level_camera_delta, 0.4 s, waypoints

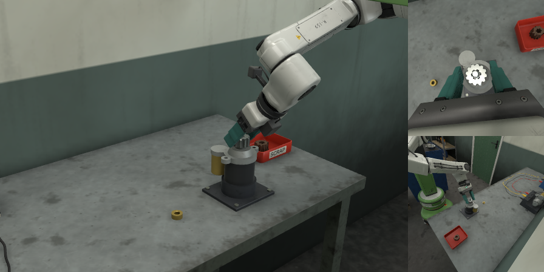R 93 457 1054, -42 77 48, 75 0 66, 54. Camera 606, 1 40 92, 100 -2 0

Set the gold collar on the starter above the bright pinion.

R499468500500498500500
